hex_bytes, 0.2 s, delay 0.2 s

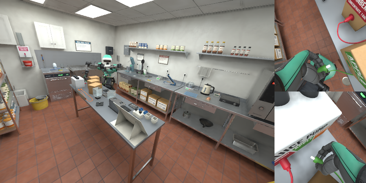R -1079 742 2146, 33 90 -27, -84 41 34, 15, tips 14 30 124, 23 60 125, 5 60 126, -10 43 56, -22 42 51. L -742 666 2321, -55 79 27, -67 -61 42, 16, tips 15 -29 124, 24 -59 125, 6 -61 126, -11 -43 56, -22 -42 51. Base. Camera 1679, 4 38 92, 100 -9 0

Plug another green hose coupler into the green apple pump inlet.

800800800800800800FF18008008008008008008008008008008008008008008007EE8108E48117C4836FDE800800800800800800800800800800800800800800800800800800
